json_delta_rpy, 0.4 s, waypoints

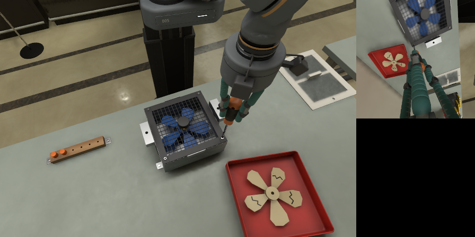R 559 95 254, 0 0 -100, -87 -49 0, 31. Base. Camera 807 -63 687, -50 4 -86, 15 99 -4

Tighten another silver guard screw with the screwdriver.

{"arm": {"position": {"x": -1.3, "y": -0.7, "z": -0.2}, "rotation": {"roll": 0.0, "pitch": -0.1, "yaw": 54.7}, "grip": 0.17}}
